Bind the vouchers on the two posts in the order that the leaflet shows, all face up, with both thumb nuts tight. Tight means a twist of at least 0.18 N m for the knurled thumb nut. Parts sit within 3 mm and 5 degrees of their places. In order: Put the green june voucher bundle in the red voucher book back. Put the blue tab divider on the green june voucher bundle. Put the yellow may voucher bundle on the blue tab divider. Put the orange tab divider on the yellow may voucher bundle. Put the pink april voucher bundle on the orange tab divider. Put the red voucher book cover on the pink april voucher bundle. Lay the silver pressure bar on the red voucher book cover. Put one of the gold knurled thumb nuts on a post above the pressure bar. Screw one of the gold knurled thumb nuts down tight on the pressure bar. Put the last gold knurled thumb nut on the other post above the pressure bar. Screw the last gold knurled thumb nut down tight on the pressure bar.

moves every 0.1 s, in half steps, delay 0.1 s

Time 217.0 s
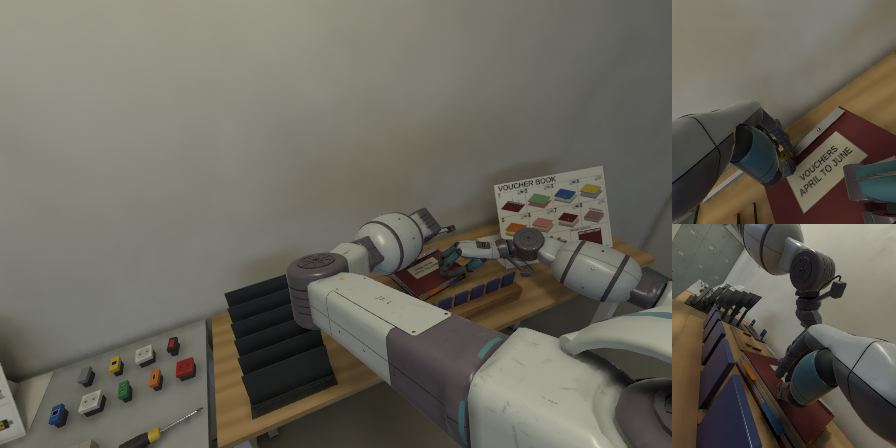C533 R575690446444582513420442519006t521545653i533571655m509572654e699657353 L547689466500600500515500401012t525458653i534423655m508429653e479604354

Rt500487503 Lt489473489i497517494m501507497
hold
L508504504t500474490i497520493m500506498
L507504502500508500500t504475491
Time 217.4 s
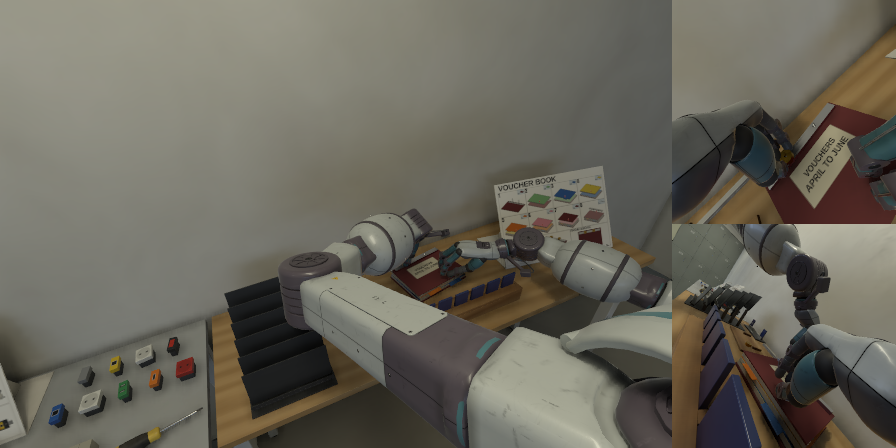C533 R575690447444582513420442519006t522545653i533571655m509572654e699657353 L547689467500600500508500400001t508449649i534424654m509432652e478603353

Rt500487503 L508504499498536501500t516479493i497517494m499508496
L509504497497560499500i497516495e485466501
L509506497497546499500e491466505
Li497519493
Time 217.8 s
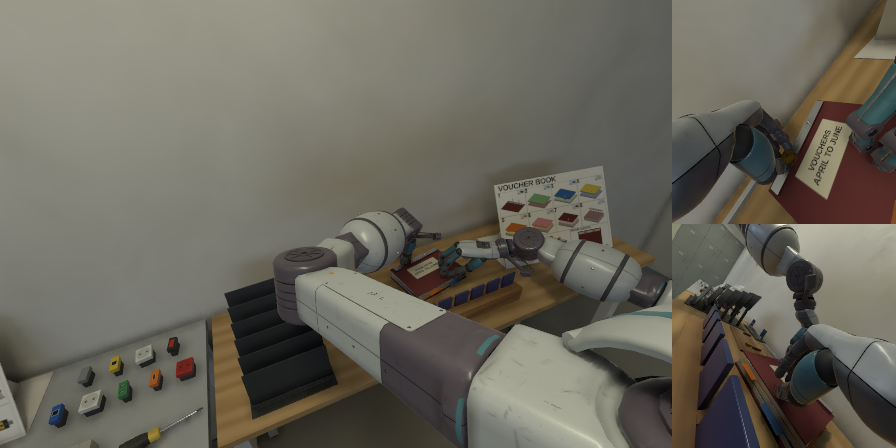C533 R575690447444582513420442519007t522545653i533571655m509572654e699657353 L546688467499600501481500402001t512450650i534422656m508434652e476600352

Lt511478492i497521493m500508497
L515508495497504497500
hold
hold
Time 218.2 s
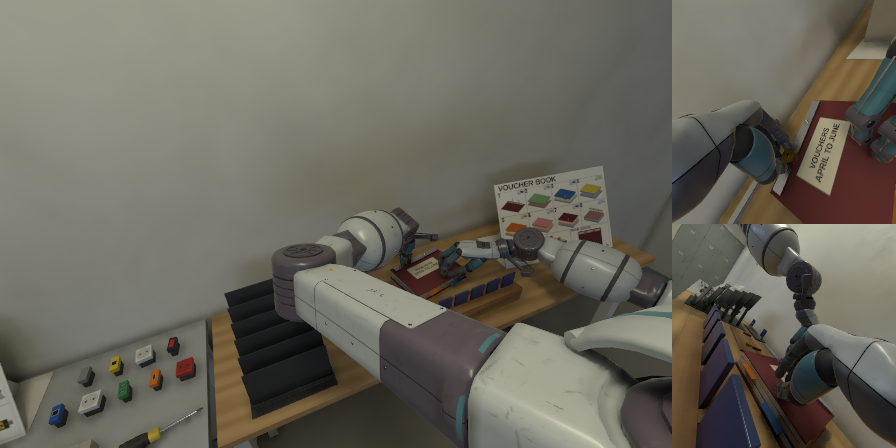C533 R575690446444582513420443519006t522546653i533571655m509572654e699657353 L546688467500600501479500402001t512450650i534422656m509434652e475598353

L506506500t508483494i498516495m499505497
L499504503t503494499i499505499m500502499
Rt499487503 L499502503t500501500i500499500m500499500
hold
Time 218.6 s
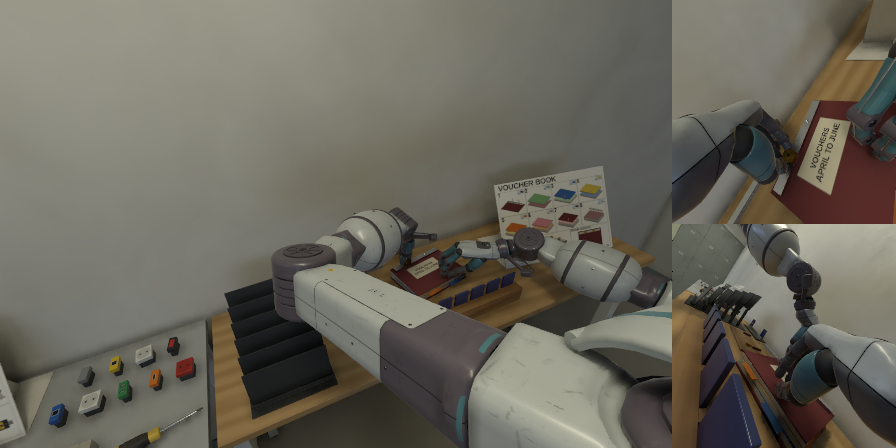C533 R575690446444582513420442519005t522546653i533571655m509572654e699657353 L545688467500600500477500403003t512451651i534421656m509434652e475598353

L501500502i500499500m500499500
Rt499486502 L501496502t501500500i500499500m500499500
L499486503t500502500i499497500m500497500
Rt499486502 L501476502t503509501i499494499m500491501
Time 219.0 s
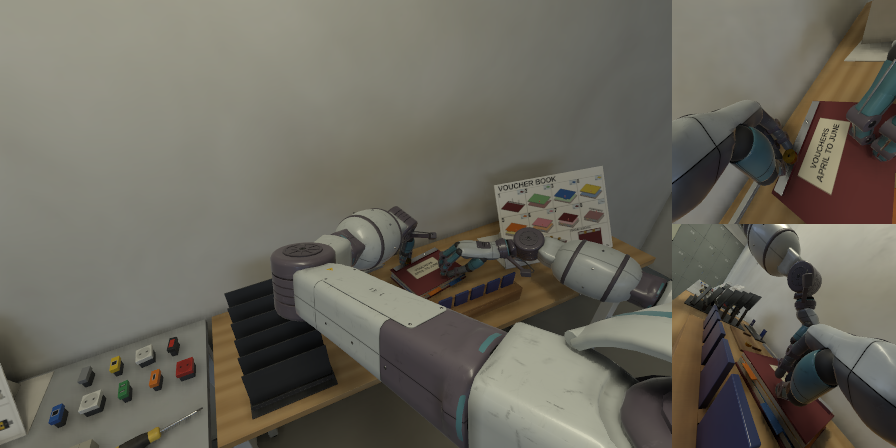C533 R575690446444582513420442519006t522546653i533571655m509572654e699657353 L545687467500600500477500403006t512452650i534419656m509432652e475597353

L501464502t506513502i500494499m500486501
L497456499500498500500t507516502i500493499m500485502e489474497
L485450488500482500500t506515501i500492499m500486501e477472489
L475450477500466500500t504512501i500493500m500489501e472478480
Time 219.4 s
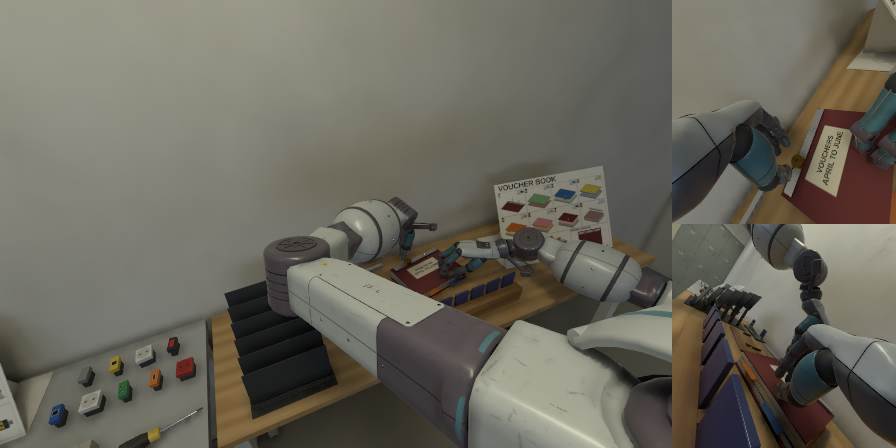C533 R575690447444582513421442519006t522545653i533571655m509572654e699657353 L544676466500600500482500402035t519469652i533411655m509415654e472592351

L468464466500454500500i500496500e472488478
L462472462500446500500i501500500m500496500e476494478
L461486460498444501500i500501500e484502482
Rt499487503 L462488462499442503500e490502489
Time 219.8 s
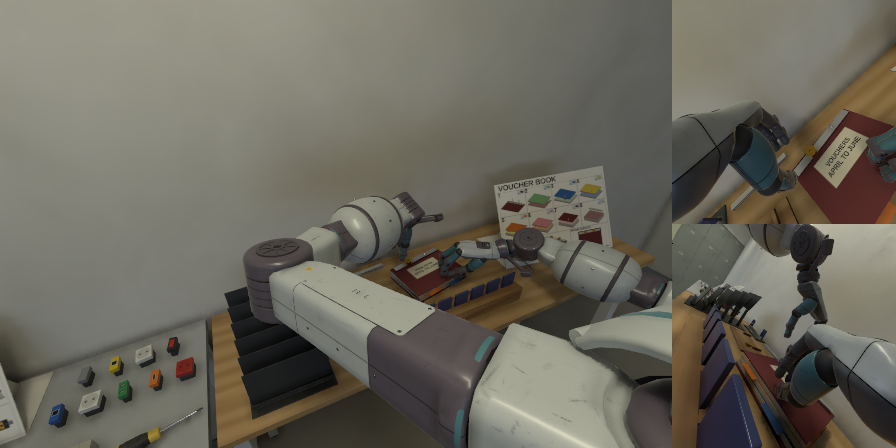C533 R575690446444582513420442519006t521545653i533571655m509572654e699657353 L536669458501600500520500402048t521476653i534408655m509408654e466590346

L463496459499442503500e494504494
L463500459499444503500e496508495
L462500462499444503500e499508498
Rt499487503 L462504462499444503500e503510501
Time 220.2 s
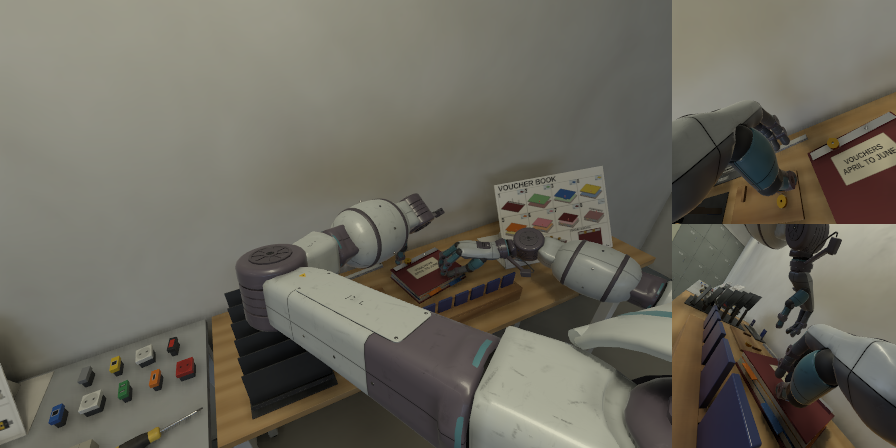C533 R575690446444582513421442519006t521545653i533571655m509572654e699657353 L528668449501600501559500420048t521476653i533408655m509408654e464592344

L461510460499444503500e505512503
L461512460499444503500e507514502
L464518461497444503500e509520503
L464528461496446501500e511526503
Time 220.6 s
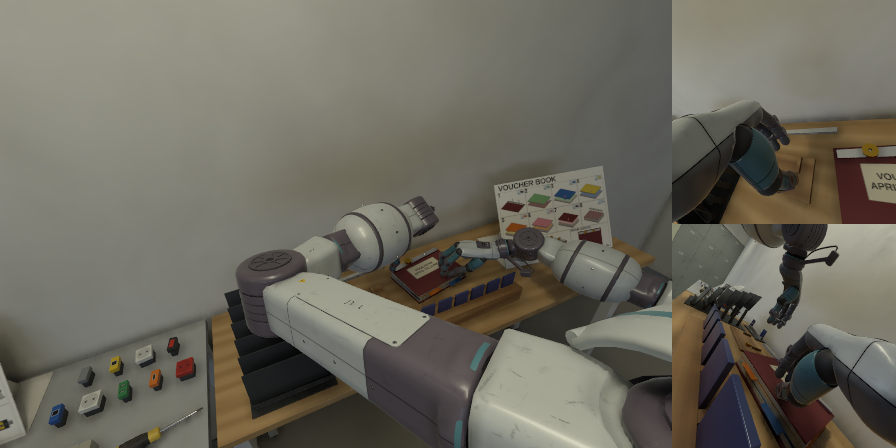C533 R575690446444582513420442519006t521545653i533571655m509572654e699657353 L520670440501600501587500451048t521476653i533408655m509408654e465595343

L471538470498456501500e509526501
L481538481499470503500
L492530490497484503500
hold
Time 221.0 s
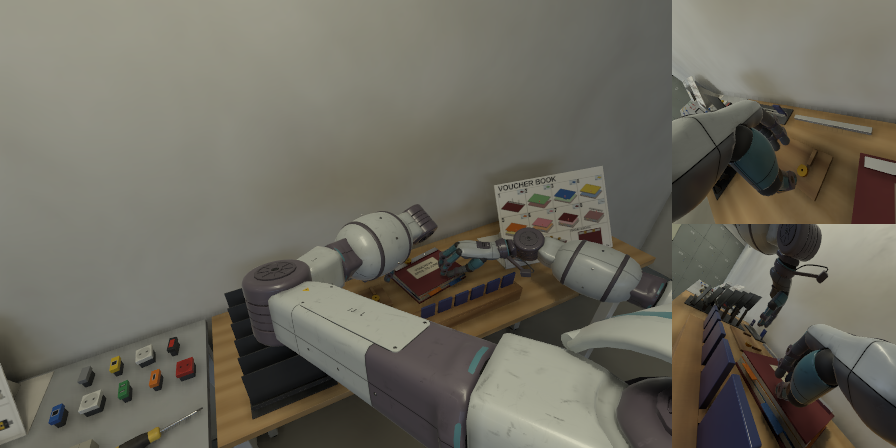C533 R575690446444582513420442519006t521546653i533571655m509572654e699657353 L515677435500600500596500473048t521476653i533408655m509408654e466600343

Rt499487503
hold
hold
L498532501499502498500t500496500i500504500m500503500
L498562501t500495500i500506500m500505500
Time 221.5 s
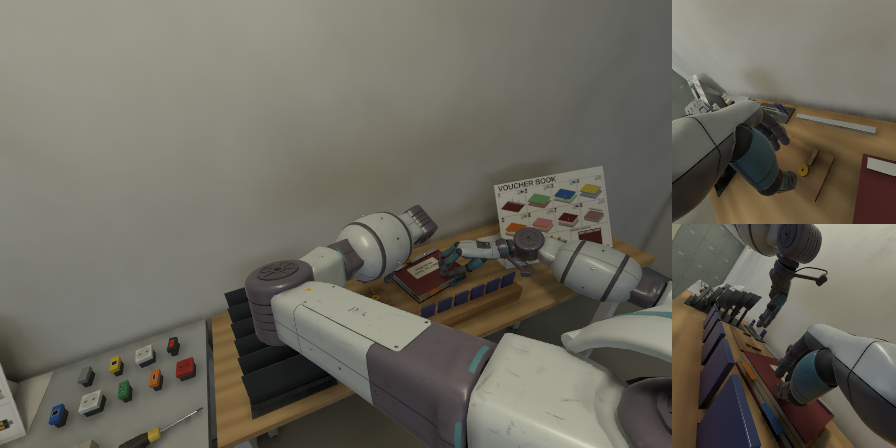C533 R575690446444582513420442519006t521545653i533571655m509572654e699657353 L515677435500600500596500474048t521476653i533408655m509408654e467601343

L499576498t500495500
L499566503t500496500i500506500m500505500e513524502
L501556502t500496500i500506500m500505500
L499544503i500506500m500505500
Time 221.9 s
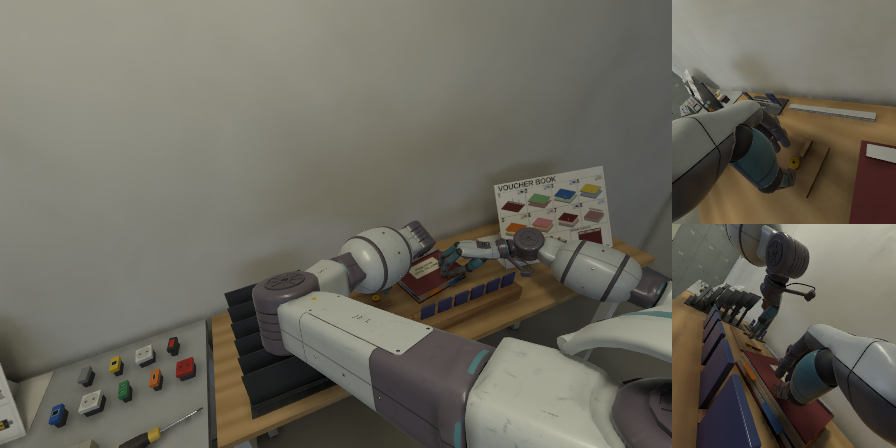C533 R575690446444582513420442519006t521546653i533571655m509572654e699657353 L515692434500600499596499473035t521470653i533415655m509414654e469607343

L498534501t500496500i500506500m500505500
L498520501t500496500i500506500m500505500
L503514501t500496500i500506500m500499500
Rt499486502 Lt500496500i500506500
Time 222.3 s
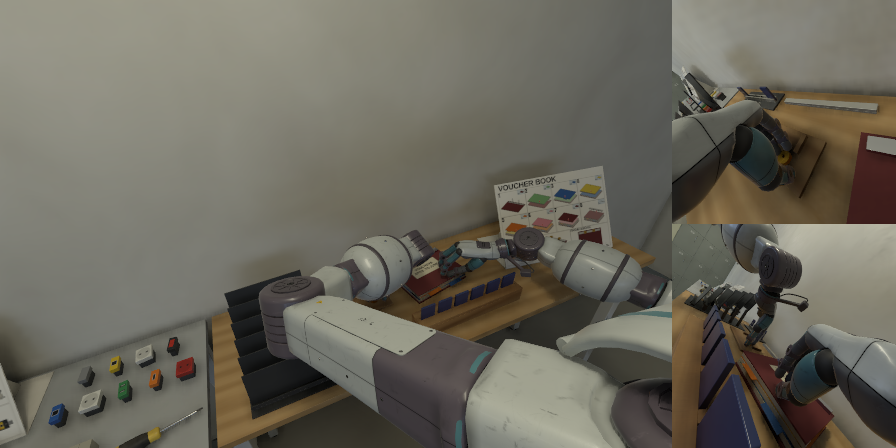C533 R575690446444582513420442519006t521546653i533571655m509572654e699657353 L515697434500600500596500473026t521467653i533422655m509419654e470609343

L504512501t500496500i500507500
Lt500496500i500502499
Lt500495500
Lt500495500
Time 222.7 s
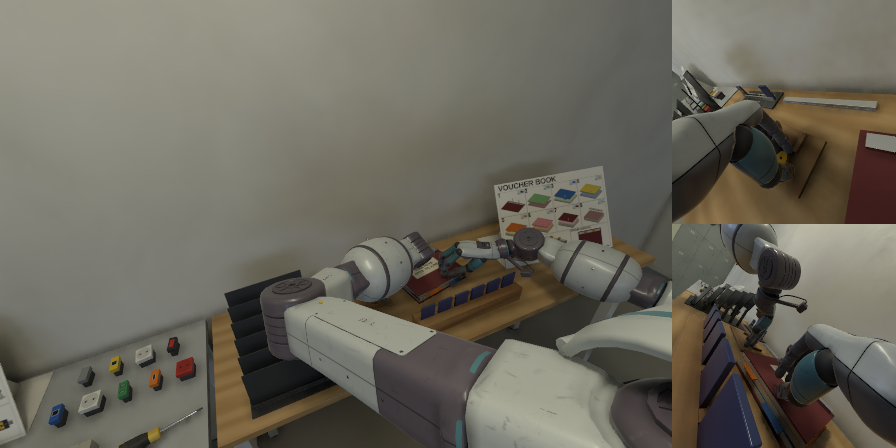C533 R575690446444582513420442519006t521546653i533571655m509572654e699657353 L515698434500600500596500473020t522462653i534426655m509416654e470610343

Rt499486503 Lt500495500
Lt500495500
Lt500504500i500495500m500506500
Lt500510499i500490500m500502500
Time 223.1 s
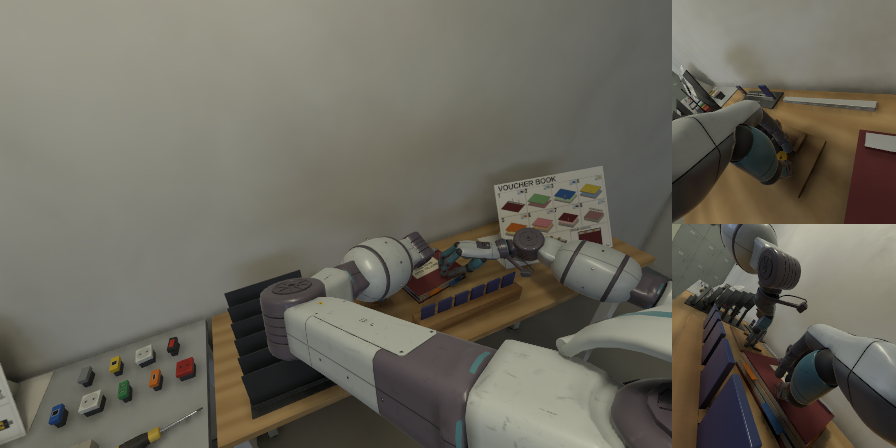C533 R575690446444582513421442519006t521545653i533571655m509572654e699657353 L515698434501600500596499473017t521458654i534425655m509416654e470610343

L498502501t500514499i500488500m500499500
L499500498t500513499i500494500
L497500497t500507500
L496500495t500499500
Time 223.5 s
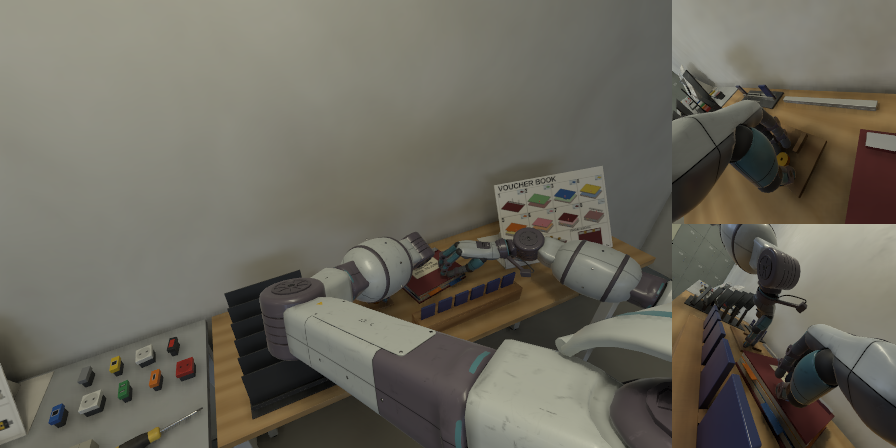C533 R575690446444582513421442519006t521545653i533571655m509572654e699657353 L515698434501600500596499473036t521471653i534415654m509416654e470609342

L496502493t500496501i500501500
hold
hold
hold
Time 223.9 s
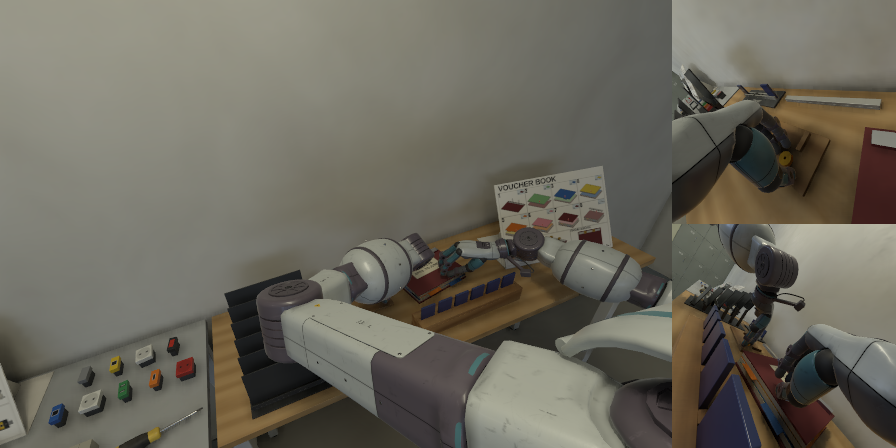C533 R575690446444582513420442519006t521545653i533571655m509572654e699657353 L515698433501600500596499473032t522469653i534416654m509416654e469609342

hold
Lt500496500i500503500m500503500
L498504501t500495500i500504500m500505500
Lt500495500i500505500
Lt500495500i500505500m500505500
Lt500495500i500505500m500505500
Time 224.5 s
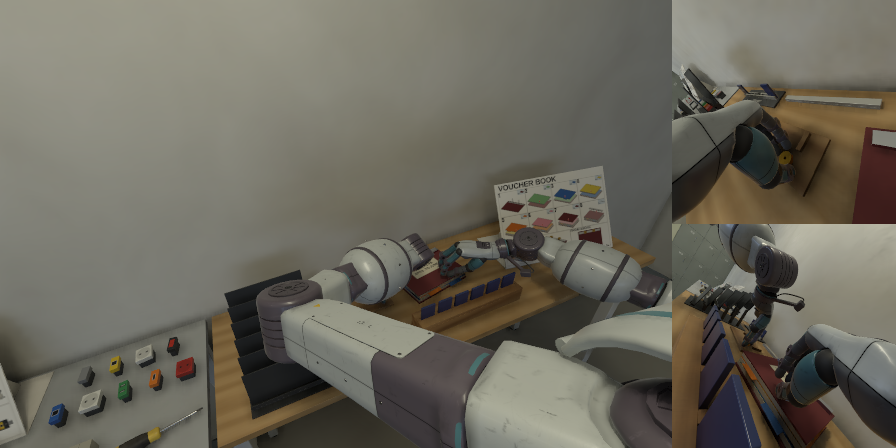C533 R575690446444582513421442519006t521545653i533571655m509572654e699657353 L514698433501600500596499473023t522464654i534420655m509420654e469610342

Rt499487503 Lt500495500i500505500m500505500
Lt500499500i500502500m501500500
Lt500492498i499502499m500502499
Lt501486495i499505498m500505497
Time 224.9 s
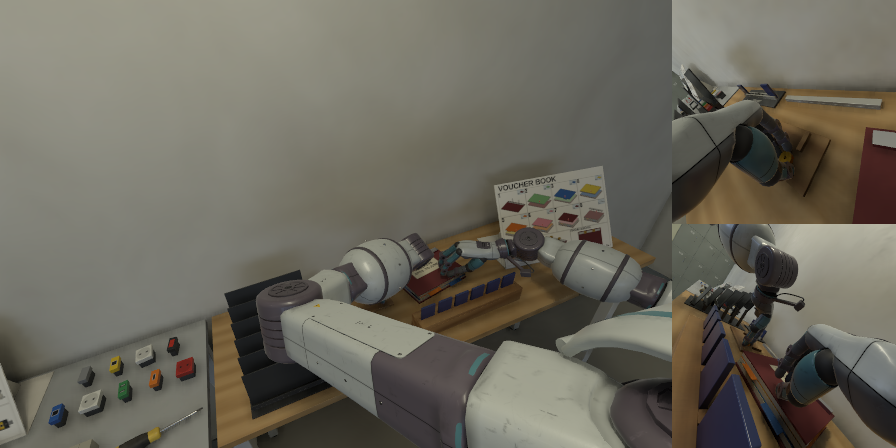C533 R575690446444582513421442519006t521546653i533571655m509572654e699657353 L514698433501600500596499473019t522462654i534423655m509423655e469609341

Lt501481494i499508497m499509496
hold
Lt502484495i498509497
hold
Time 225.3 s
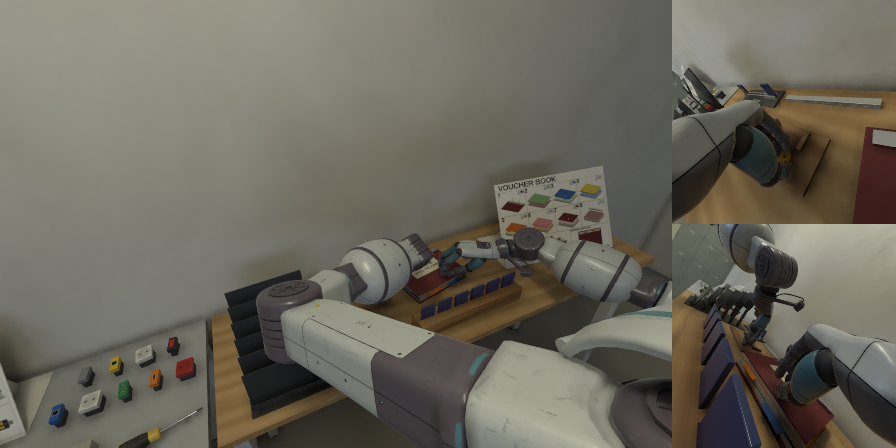C533 R575690446444582513420442519006t521546653i533571655m509572654e699657353 L514698433501600500596499473014t521459653i534424654m509424654e469610342

L501494502
L501484502
L499472503e495482504
L504464505e496478506
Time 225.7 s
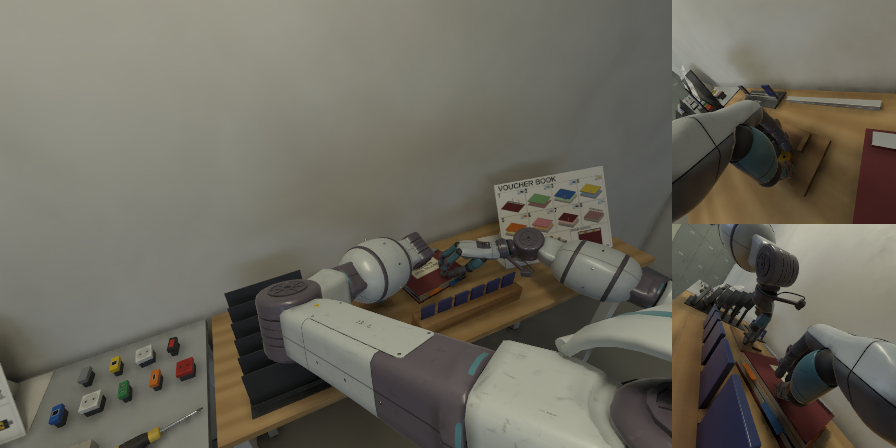C533 R575690446444582513420442519006t521546653i533571655m509572654e699657353 L514696433501600500596499473014t521459653i534424654m509424654e468608342

L521448520e508478518
L544438538500502500500e525478536
L570442559e550482555
L588452574502502499500e573486568
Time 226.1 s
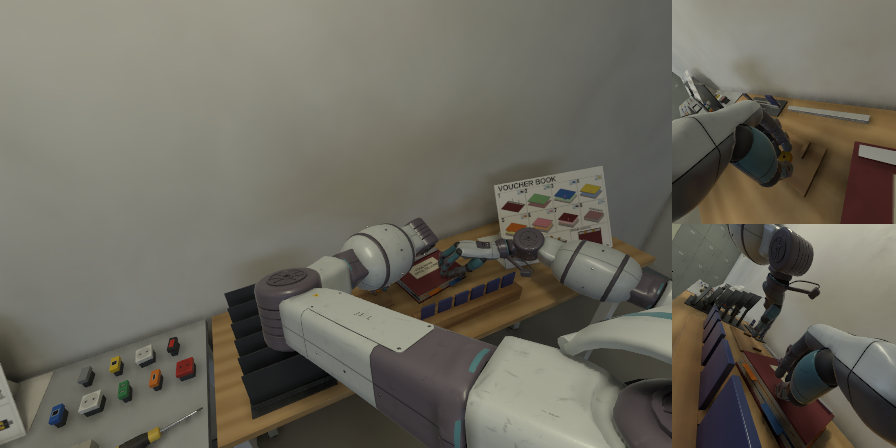C533 R575690446444582513420442519006t521545653i533571655m509572654e699657353 L521684438501600501596500472014t521459653i534424654m509424654e473603349

L597462584502504499500e587490572
Rt500486503 L598468586500504500500e597490571
L600478585500504500500e607494568
L599482587t504484495e614492563
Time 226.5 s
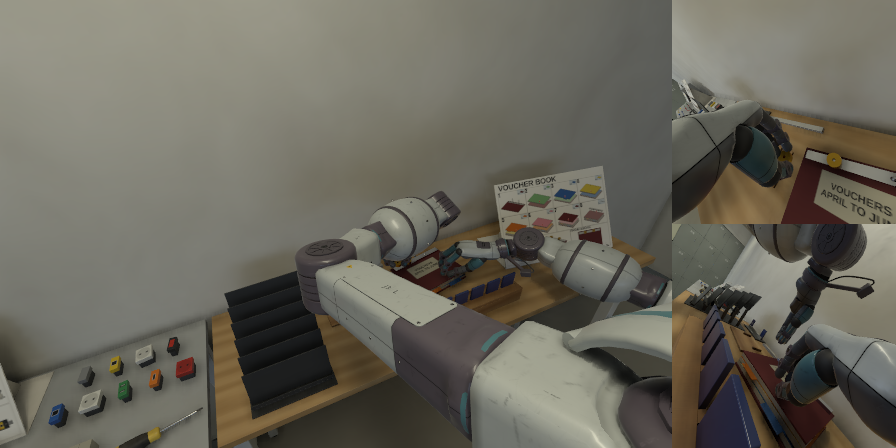C533 R575690446444582513420442519005t522546653i533571655m509572654e699657353 L542676456501600500595499470014t521459653i534424654m509424654e494601365

L594498580501502502500e618496556
Rt499486502 L587512570499504503500e616502544
L561530549e587512526
L532540527e552516510
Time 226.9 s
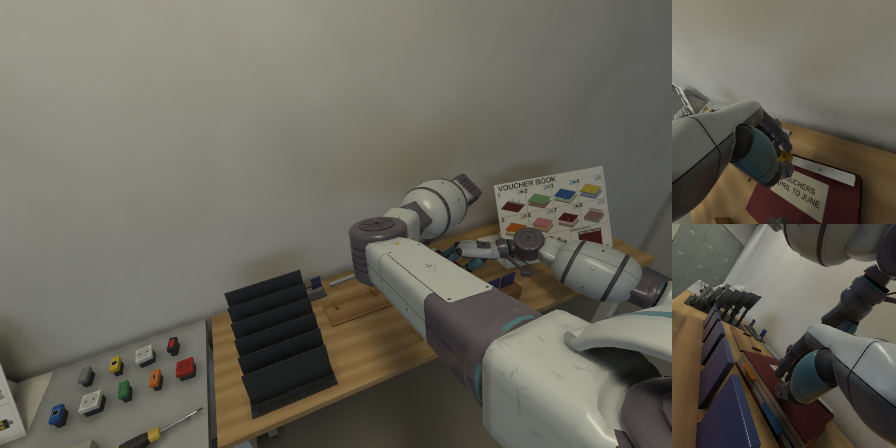C533 R575690447444582513420442519005t522546653i533571655m509572654e699657353 L560675471500600499595499468014t522459653i534424654m509424654e514601374

L507536508
L494518502
L491512499
L496510499
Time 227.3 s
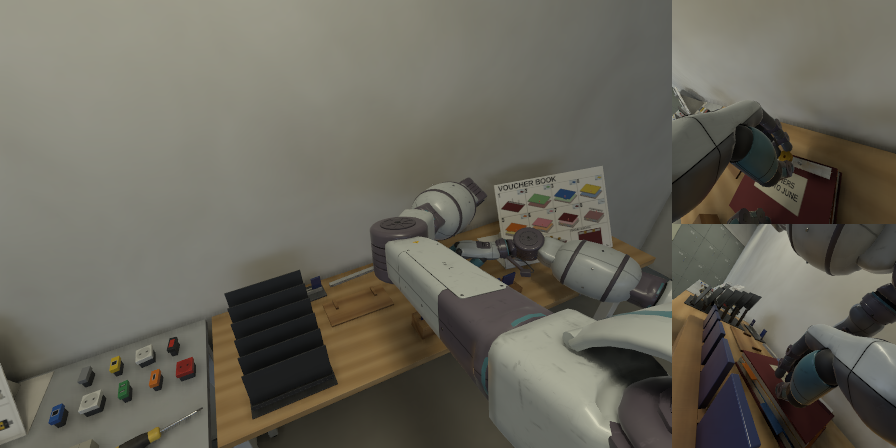C533 R575690447444582513420442519006t522545653i533571655m509572654e699657353 L563681474500600500595500468014t522459653i534424654m509424654e521603375

Rt499486503
L499504503
hold
Rt499486503
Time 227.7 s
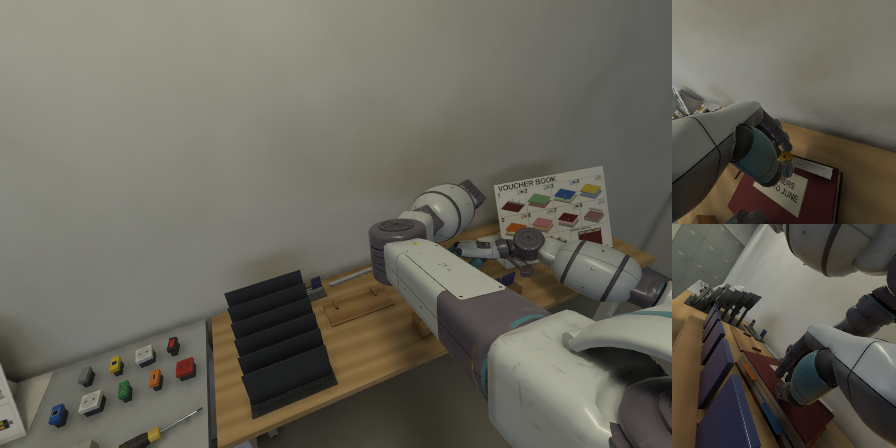C533 R575690447444582513421442519006t521545653i533571655m509572654e699657353 L563682474500600500595500468014t522459653i534424654m509424654e521604375

hold
hold
Rt499487503 L512504511
L523508518500502500500
L522514516
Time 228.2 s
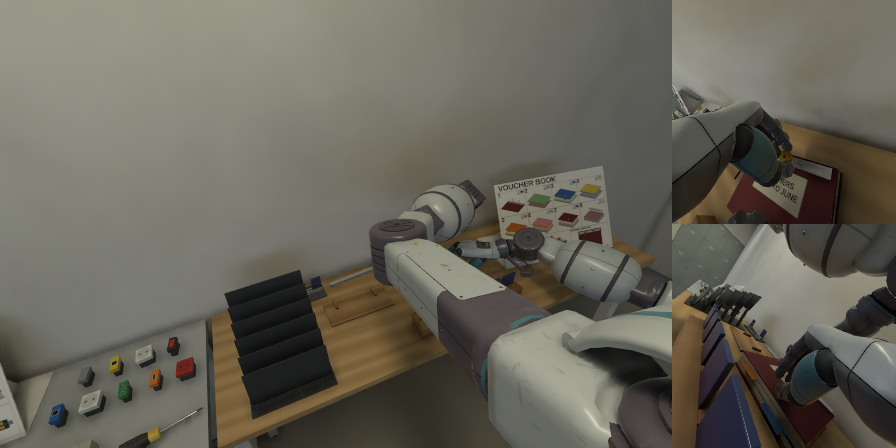C533 R575690446444582513420442519006t521545653i533571655m509572654e699657353 L564682475500600500595500468014t522459653i534424654m509424654e524604376

L511518509
L501516504500500500500
L494514500
L492512501
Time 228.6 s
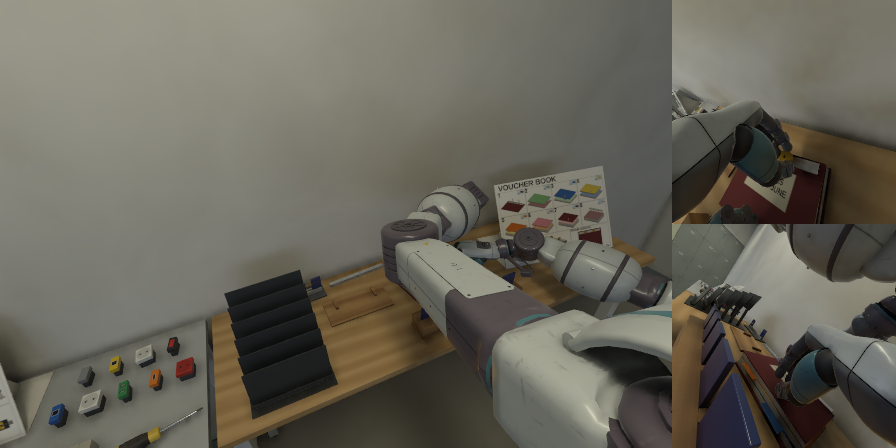C533 R575690446444582513420442519005t522546653i533571655m509572654e699657353 L567685477500600500594500467014t522459653i534424654m509424654e527606376

L496510499
L498506501
L496506501
L499506503
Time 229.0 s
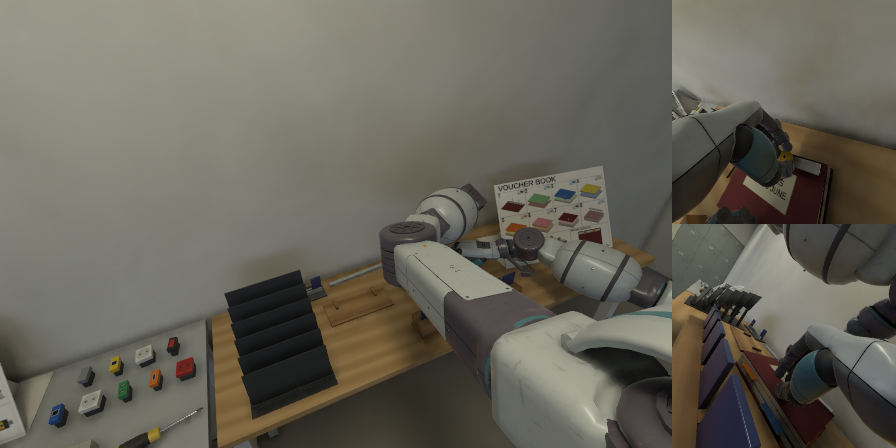C533 R575690446444582513420442519006t521546653i533571655m509572654e699657353 L566686476500600500594500467014t522459653i534424654m509424654e526606375

Rt498486502
L503504503
hold
L500502500
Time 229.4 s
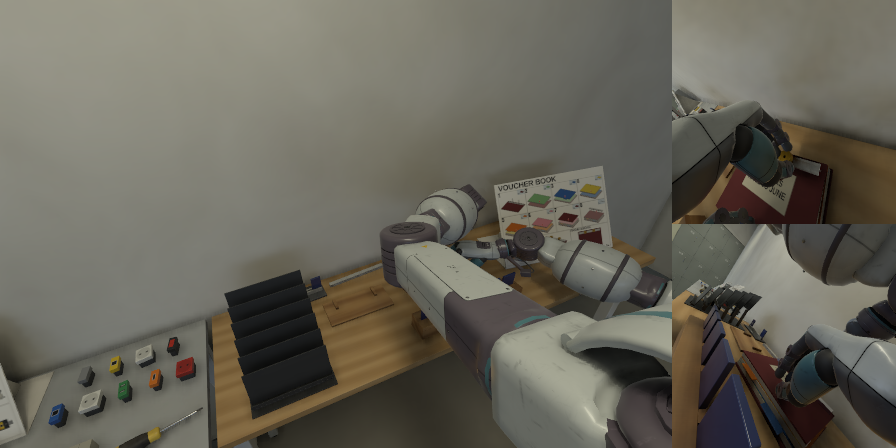C533 R575690446444582513420442519006t521545653i533571655m509572654e699657353 L566687477500600500594500467014t522459653i534424654m509424654e527607375

L499504498
L498508501
Rt499486503 L499510503
hold
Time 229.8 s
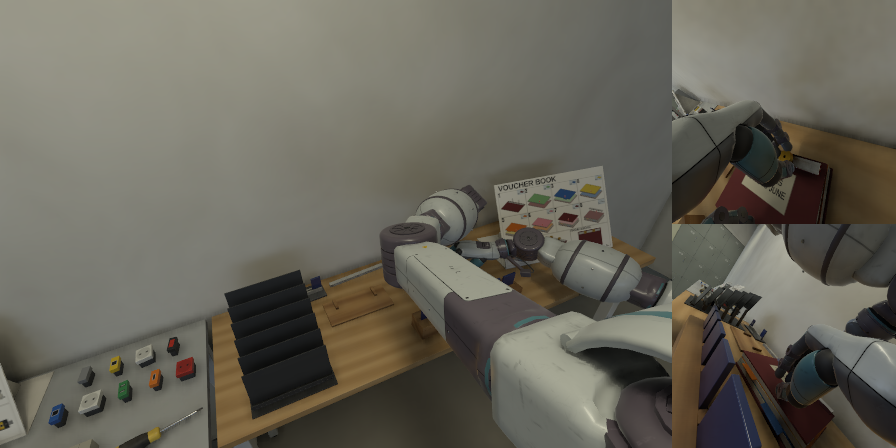C533 R575690446444582513420442519006t521545653i533571655m509572654e699657353 L566688476500600500594500467014t522459653i534423654m509425654e526607375

hold
L499508503498532501500t503477492i498514496m500511496e462492494
L499510503498564501500t503474491i498515495m500512495e423486485
Rt499486503 L497510503499574498500e411486479
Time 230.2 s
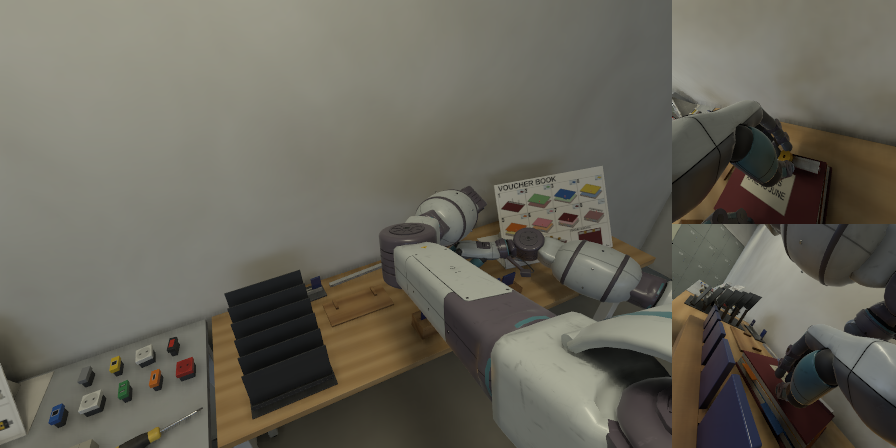C533 R575690446444582513421442519006t521545653i533571655m509572654e699657353 L566688476499600500588501452014t522459653i534424654m509425654e519605374

L497512503499574496500t504473490m499512495e414488476
L499512503497576497500e420488474
Rt500487503 L499512503497576499500e426488474
L497512503499576496500e432488474
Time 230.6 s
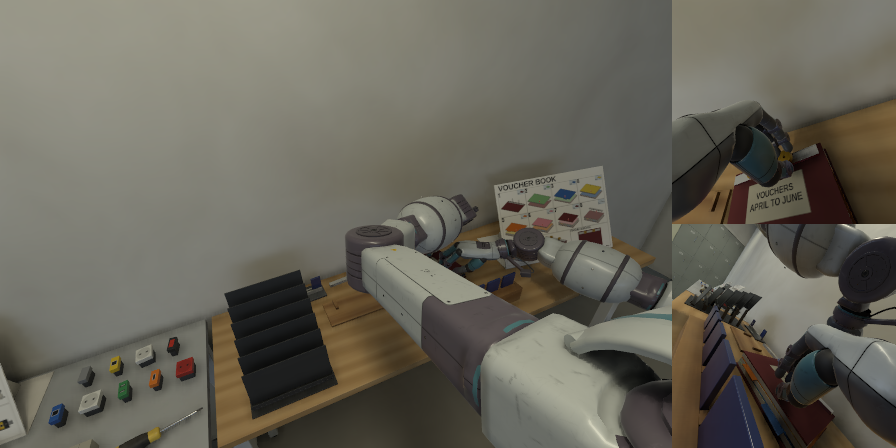C533 R575690446444582513421442519006t520545653i533571655m509572654e699657353 L565688476499600500549500413013t520459653i534426654m508426653e502602369

Rt500487503 L497512503499576496500e441488475
L497512503497576497500e453486480
Rt501487503 L499512503497574497500e467482488
L499514503499566496500e480476496
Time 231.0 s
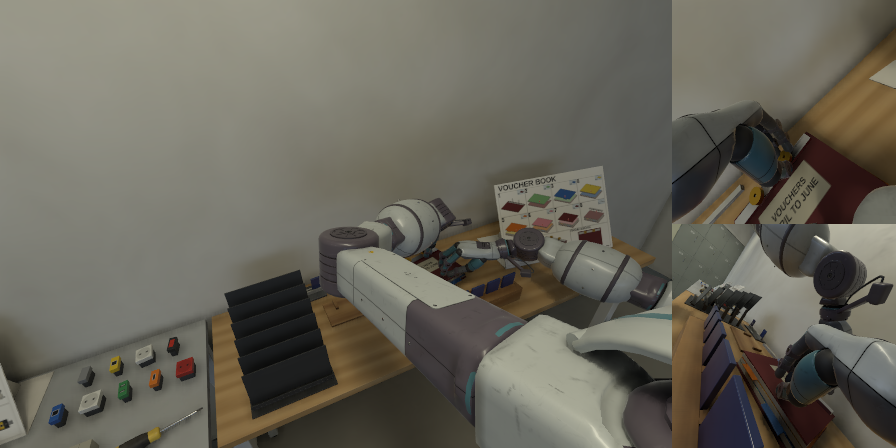C533 R575690446444582514420442519006t520546653i533571655m509572654e699657353 L565688476499600500501500400013t520459653i534426654m508426653e494599365

L499514503499558496500e491482499
L499512503497554497500t506472490
L501512502497550497500
L501514502497548499500
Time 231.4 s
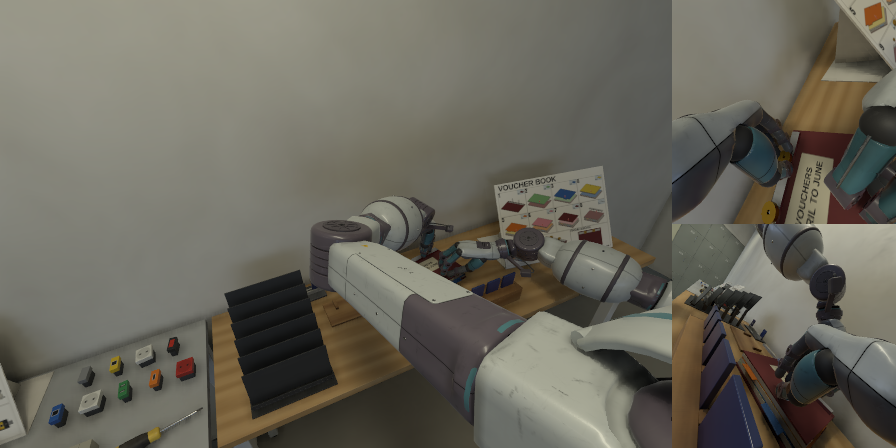C533 R575690446444582513420442519006t521546653i533571655m509572654e699657353 L565688476500600500453500412013t521459653i534426654m508426653e492595365

L502514499499546498500
L502512499499530498500
L503514501497512499500
Rt500486503
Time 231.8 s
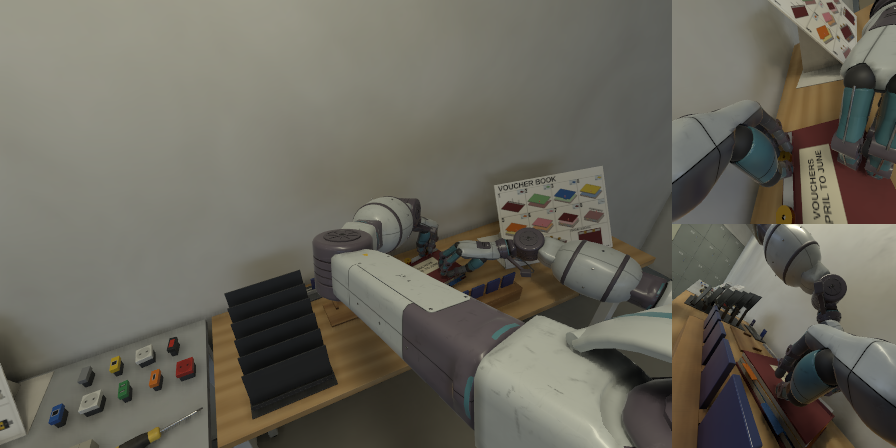C533 R575690446444582513420442519006t521546653i533571655m509572654e699657353 L565688477500600501432501427013t521459653i534426654m508426653e493600364

L502512499
hold
L502504499
L502496499
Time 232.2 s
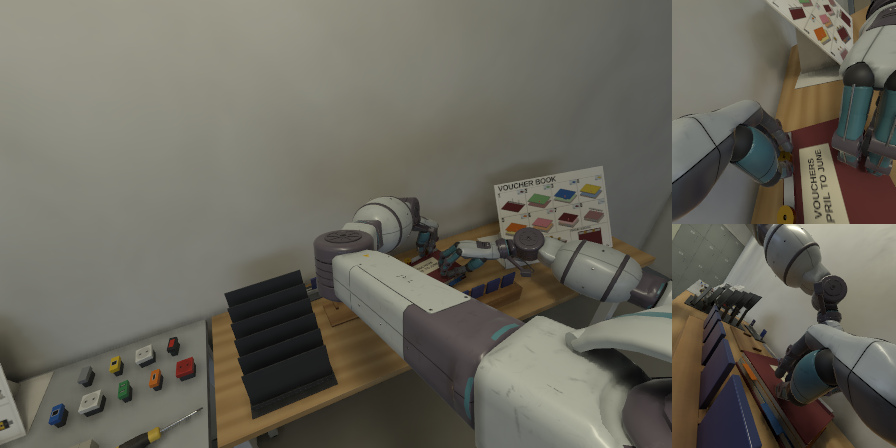C533 R575690446444582513420442519006t521546653i533571655m509572654e699657353 L565687477500600500432500427013t521459653i534426654m508426653e493600364

L503496501
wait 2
Rt499486502 Lt503484495i498508497m500506497
Rt499486502 Lt500499500i500501500m500501500
Rt499486502 Lt500501500i500499500m500499500
hold
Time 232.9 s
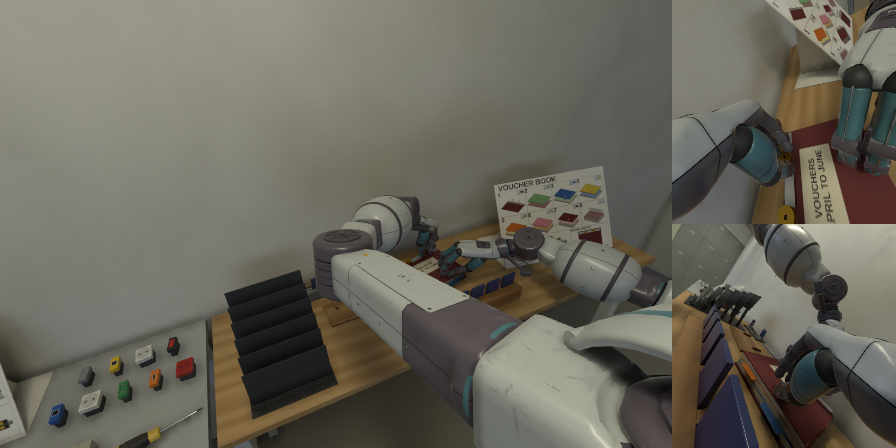C533 R575690447444582513420442519006t522545653i533571655m509572654e699657353 L565687477500600500431500427015t521461653i534425654m508425654e493600364

Lt500500499i500499499m500499499
Li500499500
Lt500503499i500496500m500496499
Lt500509500i500491501m500491501
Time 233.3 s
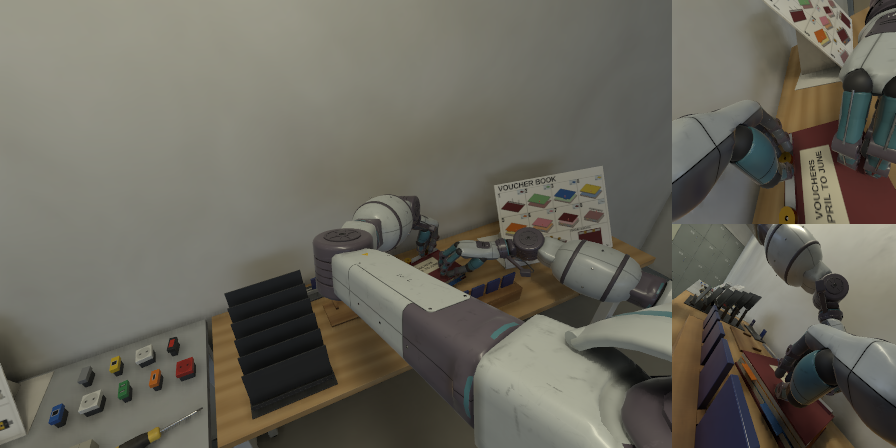C533 R575690447444582513420442519006t522545653i533571655m509572654e699657353 L565686477500600500431500427018t521462653i534424654m508424654e493599364

L500504500t501512501i500488501m501485501
Rt499487503 Lt500512501i499487501m501487501
Lt500511500i499488500m501489500
Lt500510500i499488500m500491500
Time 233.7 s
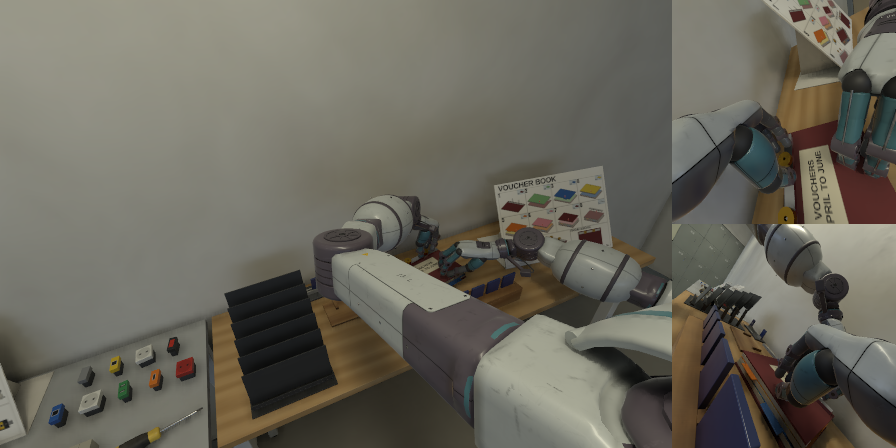C533 R575690447444582513421442519006t522545653i533571655m509572654e699657353 L565686476500600500431500427045t521474654i534410655m509409654e493599364

Lt500511500i500489500m500490500
Lt500511500i500489500m500489500
Lt500512500i500489500m500489500
Rt498487502 Lt500512500i500488500m500488500
